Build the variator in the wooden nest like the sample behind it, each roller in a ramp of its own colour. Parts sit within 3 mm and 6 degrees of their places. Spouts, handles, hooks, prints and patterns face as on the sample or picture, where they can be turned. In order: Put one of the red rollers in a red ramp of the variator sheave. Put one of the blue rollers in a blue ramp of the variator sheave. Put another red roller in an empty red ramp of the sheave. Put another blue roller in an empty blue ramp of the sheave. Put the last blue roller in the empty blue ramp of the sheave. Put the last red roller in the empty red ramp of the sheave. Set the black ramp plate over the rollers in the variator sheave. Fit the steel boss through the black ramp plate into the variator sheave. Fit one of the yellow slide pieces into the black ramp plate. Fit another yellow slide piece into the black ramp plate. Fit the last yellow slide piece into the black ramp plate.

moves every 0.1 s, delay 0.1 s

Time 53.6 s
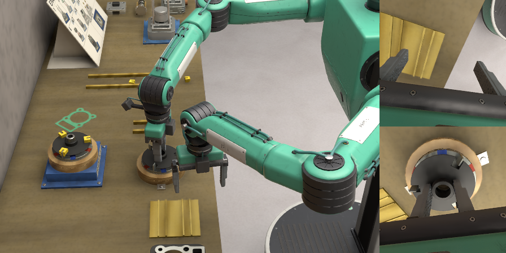C537 R471757560500600500522500598035e512686643 L500753520501600500598499518110e561685452

R501510501
R500499501
hold
R501499501
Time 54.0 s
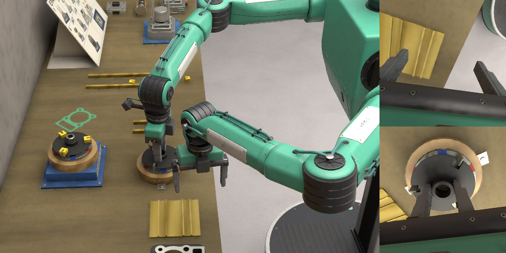C537 R471757560500600500522500598036e512686642 L500753520501600500598499518110e561685452

hold
hold
hold
R501496501
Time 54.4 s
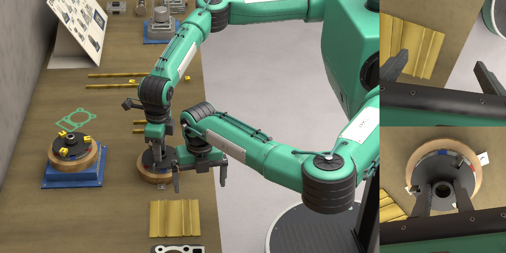C537 R471757560500600500522500598035e512686643 L500753520501600500598499518110e561685452

R501492501
R501489501
R501490501
R501493501
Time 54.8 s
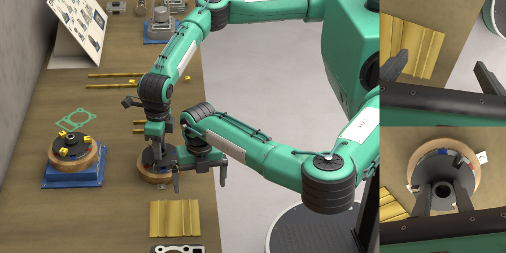C537 R471755559500600500522500598035e512685643 L500753520501600500598499518110e561685452

hold
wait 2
R502499502
R502500503500499500500
R501501502
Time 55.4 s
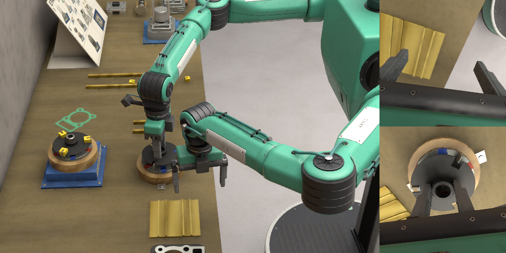C537 R471754560500600500522500598035e512685643 L500753520501600500598499518110e561685452

R501502501
R501503501
R501504502
R501504501
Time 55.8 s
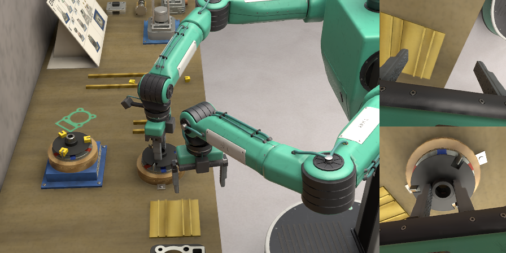C537 R471756560500600500521500598035e512686643 L500753520501600500598499518110e561685452

R501503501
R501501501
hold
R501498501
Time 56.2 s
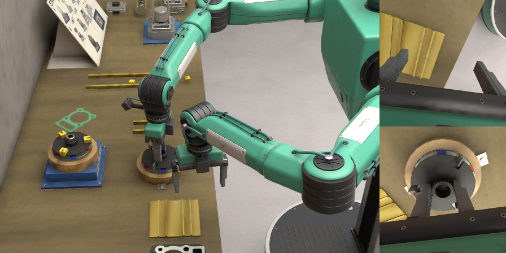C537 R471757560500600500521500598035e512686643 L500753520501600500598499518110e561685452

hold
hold
hold
hold
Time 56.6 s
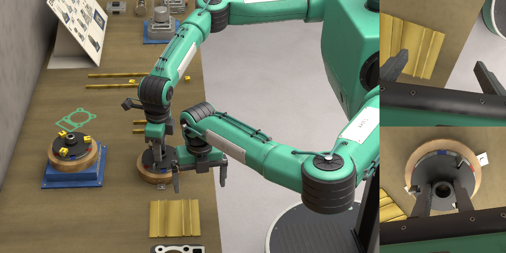C537 R471757560500600500521500598035e512686643 L500753520501600500598499518110e561685452

hold
R501499501
R501502501
R501504501
R501507501
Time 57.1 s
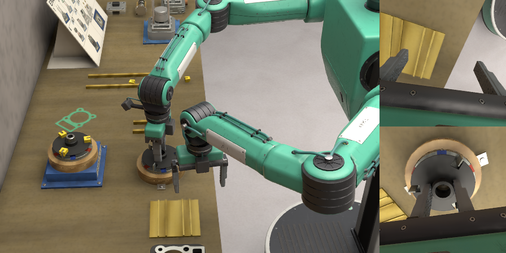C537 R471757560500600500521500598035e512687643 L500753520501600500598499518110e561685452

R501509501
R500499501
R501499501
hold
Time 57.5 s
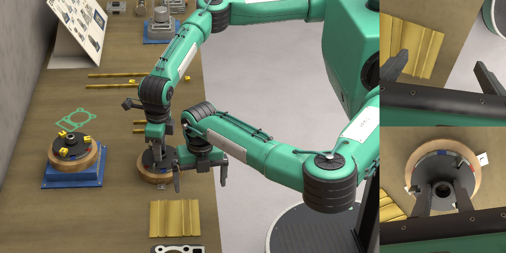C537 R471757560500600500521500598035e512687643 L500753520501600500598499518110e561685452

hold
hold
hold
hold
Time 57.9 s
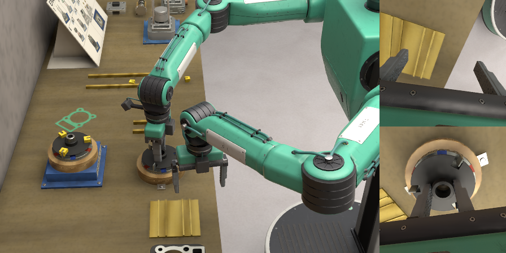C537 R471757560500600500521500598035e512687643 L500753520501600500598499518110e561685452

R501496501
R502492501
R501490501
R501490502
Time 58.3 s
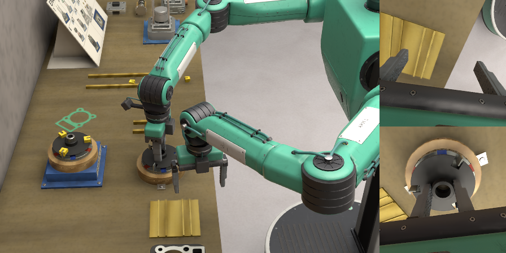C537 R471756560500600500521500598035e512686643 L499753520501600500598499518110e561685452

R501493501
hold
hold
hold
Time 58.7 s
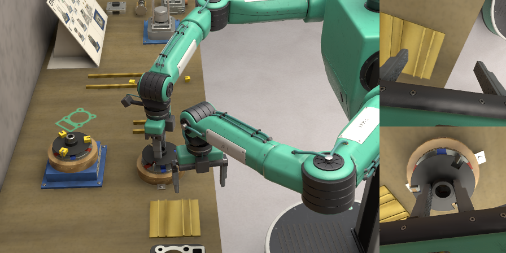C537 R471754560500600500521500598035e512685643 L500753520501600500598499518110e561685452

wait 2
R501499502500501501500
R501501502
R501503501
R502504501
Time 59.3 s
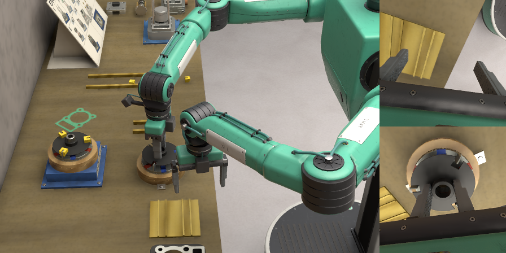C537 R471755560500600500522500598035e512686643 L500753520501600500598499518110e561685452

R502504501
R501504501
R501503501
hold
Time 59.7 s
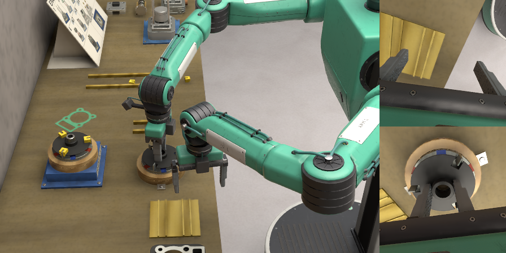C537 R471757560500600500522500598036e512687643 L500753520501600500598499518110e561685452

hold
R501498501
hold
hold
hold
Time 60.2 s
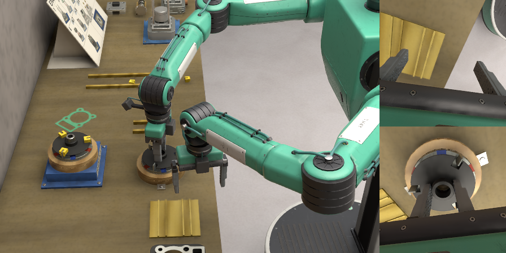C537 R471757560500600500522500598035e512687643 L499753520501600500598499518110e561685452

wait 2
R501499501
R501502501
R501504501
R501507501
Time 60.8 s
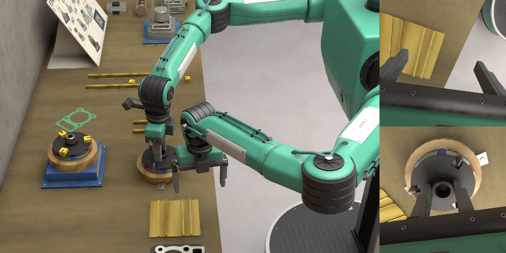C537 R471757560500600500522500598035e512687643 L500753520501600500598499518110e561685452

R501509501
R500499501
R501499501
hold
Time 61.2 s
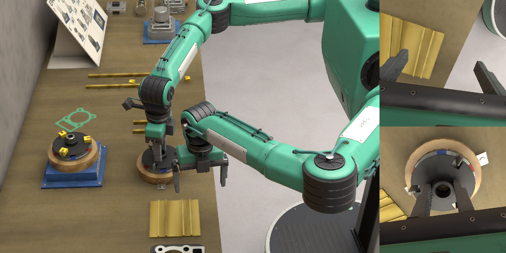C537 R471757560500600500522500598036e512687643 L500753520501600500598499518110e561685452

hold
hold
hold
hold
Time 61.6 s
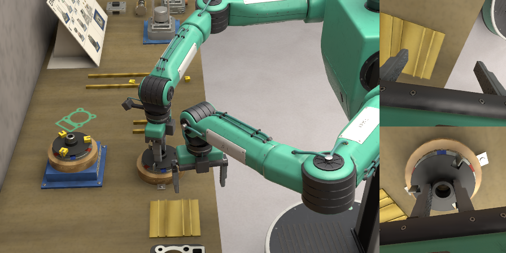C537 R471757560500600500522500598035e512687643 L500753520501600500598499518110e561685452

R502496501
R502492501
R501490501
R501490501
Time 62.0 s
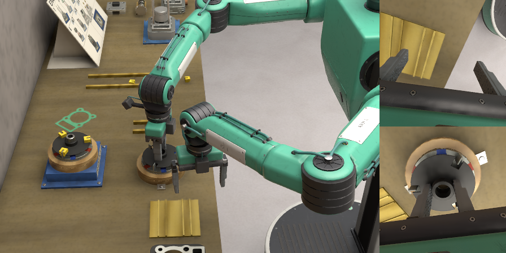C537 R471756560500600500522500598035e512686644 L500753520501600500598499518110e561685452

R501493501
hold
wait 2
R500499502
R500500502
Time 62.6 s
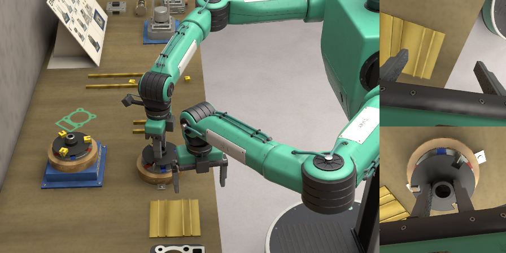C537 R471754560500600500522500598035e511686644 L500753520501600500598499518110e561685452

R500502502
R501503501
R502504501
R502504501
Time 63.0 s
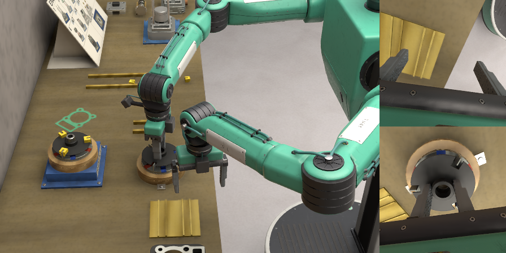C537 R471756560500600500522500598035e512687644 L500753520501600500598499518110e561685452

R501503501
R501502501
hold
R501498501
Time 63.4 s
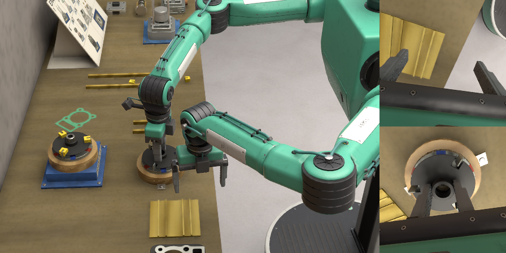C537 R471757560500600500522500598035e512688643 L500753520501600500598499518110e561685452

hold
hold
hold
hold
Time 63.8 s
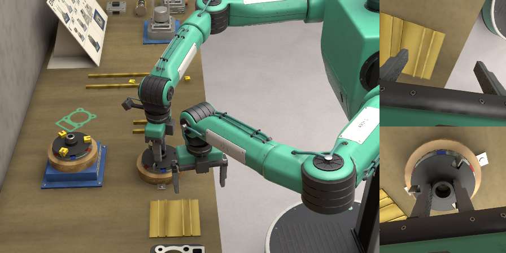C537 R471757560500600500522500598035e512688644 L500753520501600500598499518110e561685452

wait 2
R501501502
R501503502
R501505502
R501508501
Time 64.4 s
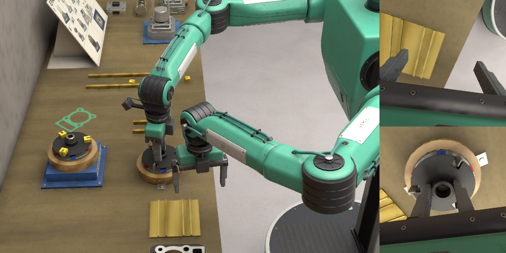C537 R471757560500600500522500598035e512688643 L500753520501600500598499518110e561685452

R501510501
R500499501
hold
hold
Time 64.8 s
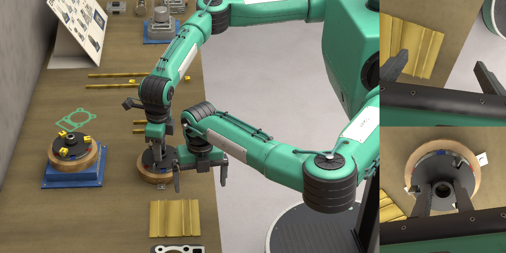C537 R471757560500600500522500598036e512688643 L500753520501600500598499518110e561685452

hold
R502499502
hold
hold
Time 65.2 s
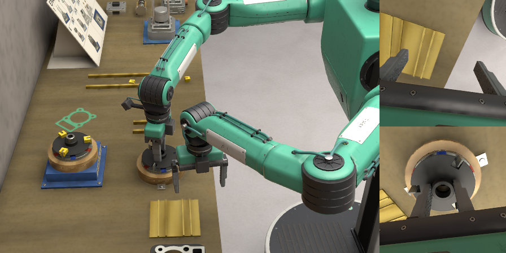C537 R471757560500600500522500598035e512688644 L500753520501600500598499518110e561685452

hold
R501496501
R501492501
R501490501
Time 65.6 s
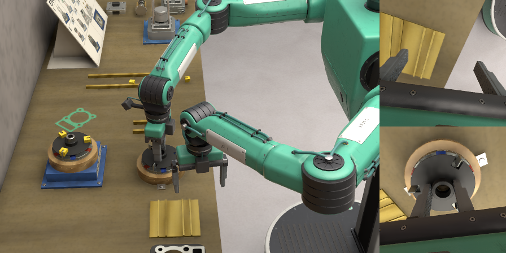C537 R471757560500600500522500598035e512688644 L499753520501600500598499518110e561685452

R502490501
hold
hold
hold
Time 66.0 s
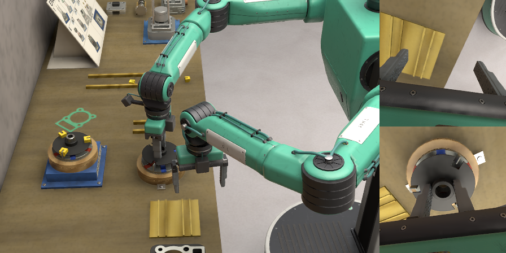C537 R471754560500600500522500598035e511687644 L500753520501600500598499518110e561685452

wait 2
R502499501
R502501501
R501503501
R501504501
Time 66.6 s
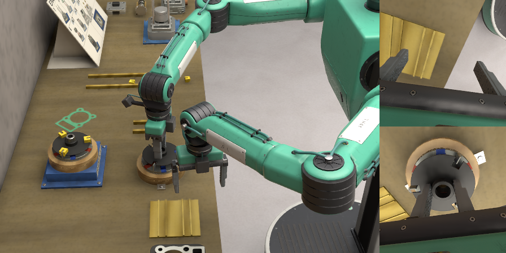C537 R471756560500600500522500598035e511688644 L500753520501600500598499518110e561685452

R501504501
R501502501
hold
hold
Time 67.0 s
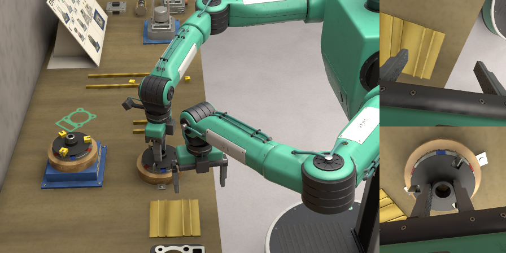C537 R471757560500600500522500598035e512689644 L500753520501600500598499518110e561685452

R501499501
R501500501500500500510
R501500501500500500505
hold
hold
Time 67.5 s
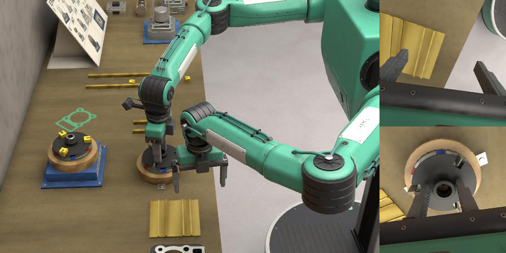C537 R471757560500600500522500598041e512689644 L500753520501600500598499518110e561685452

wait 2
R501496501
R501490501
R501483504
R501478509
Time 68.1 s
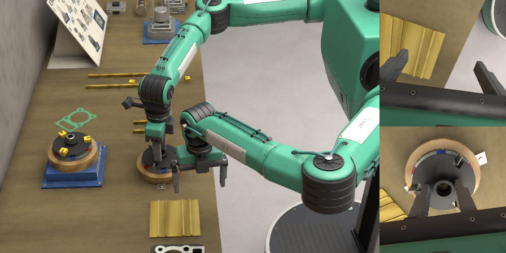C537 R471755560500600500522500598040e511687644 L499753520501600500598499518110e561685452

R500480521
R499486538e498490536
R498492553e499492549
R499496561e502496556
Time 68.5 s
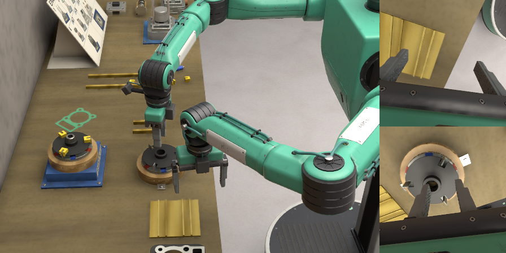C537 R471748572499600500522500598040e511682660 L500753520501600500598499518110e561685452

R499498564e505500557
R498499565e508499554
R498499565e512498554
R499500564e514499550
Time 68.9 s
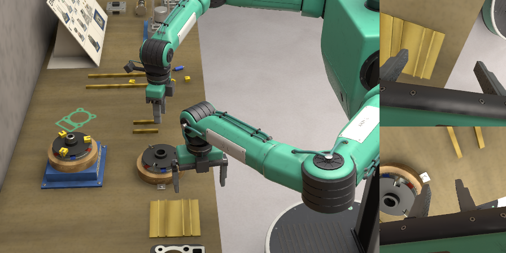C537 R470748599499600500522500598040e515681685 L500753520501600500598499518110e561685452

R498499564
R498499565
R499500565
R498500564e522500540
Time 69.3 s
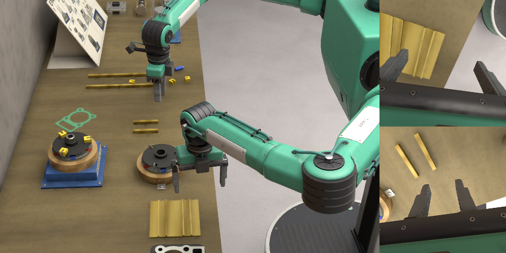C537 R469748627500600500522500598040e524682706 L500753520501600500598499518110e561685452

R498501561e522499535
R498503555e521501530
R499507543500500500500
R500509527
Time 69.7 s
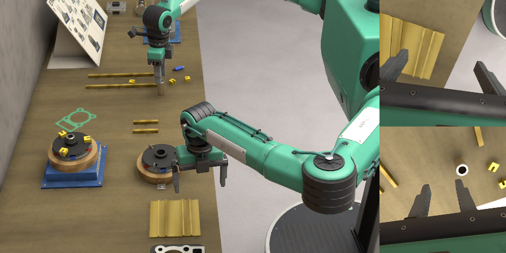C537 R468749653500600500522500598040e533682721 L500753521501600500598499518110e561685452

R501509512
R500504503
hold
R501499500
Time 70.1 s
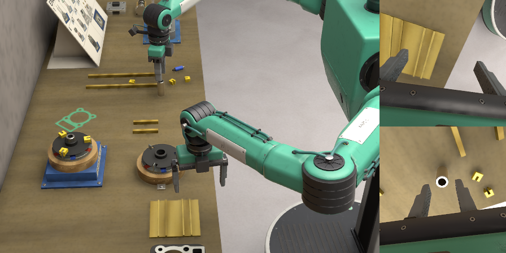C537 R468752658500600500522500598040e534683722 L500753520501600500598499518110e561685452

hold
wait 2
R501499499
hold
R501499499
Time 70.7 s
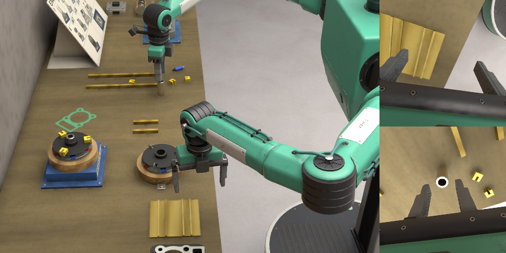C537 R468752657500600500522500598040e534683722 L500753521501600500598499518110e561685452

hold
hold
R501503500
R500508500
R500512500
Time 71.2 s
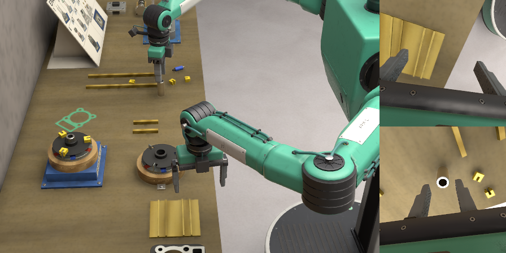C537 R468754657500600500522500598040e534684722 L500753520501600500598499518110e561685452

R501513500
R501510500
R501507500500500500487
hold
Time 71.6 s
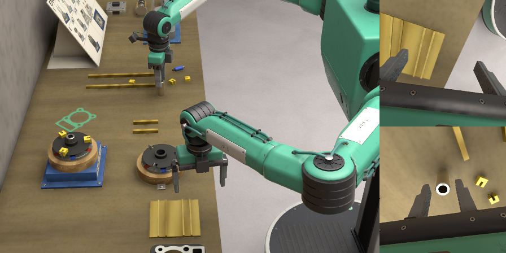C537 R468759657500600500522500598040e534686721 L500753521501600500598499518110e561685452

R501500500
hold
R501499500500500500491
hold
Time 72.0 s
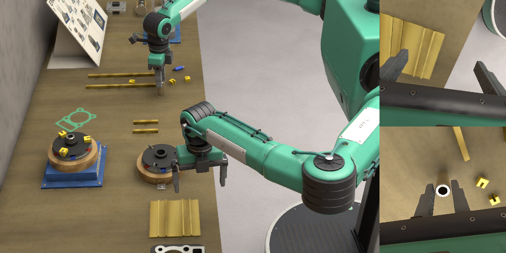C537 R468759657500600500522500598023e534687721 L500753520501600500598499518110e561685452

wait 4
R501498500
R501492500
R501482499
R501467495
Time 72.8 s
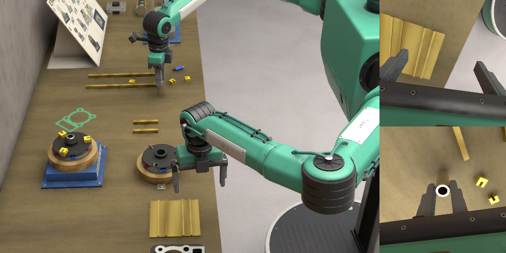C537 R468756657500600500522500598023e534685722 L499753521501600500598499518110e561685452

R502456487e496482494
R502456471e489480484
R503466456e481483472
R503481444e476490463
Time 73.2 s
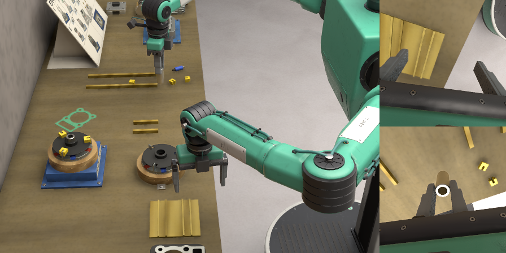C537 R468739645500600500522500598023e530678716 L500753521501600500598499518110e561685452

R504492438e475497459
R505498436e476500456
R505499436e476500450
R504499436e479501449
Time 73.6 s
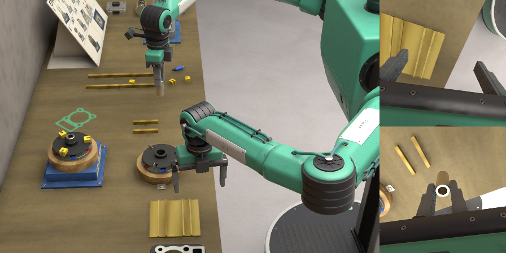C537 R469738618500600501522499598023e519676697 L499753520501600500598499518110e561685452

R504499436e482501447
R504499436e485502445
R504498436e488502442
R505498436e491502439
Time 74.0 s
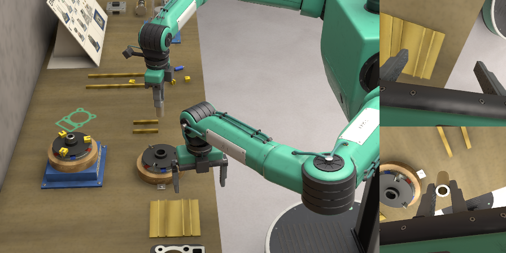C537 R470738590500600500522499598023e512676673 L500753520501600500598499518110e561685452

R504499438e495503439
R504502443e498506441
R503505451e502507450
R502508468
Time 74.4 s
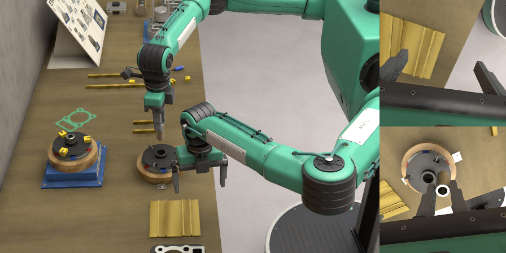C537 R472739564500600501522499598023e511678649 L500753520501600500598499518110e561685452

R501508484
R501505496
hold
hold
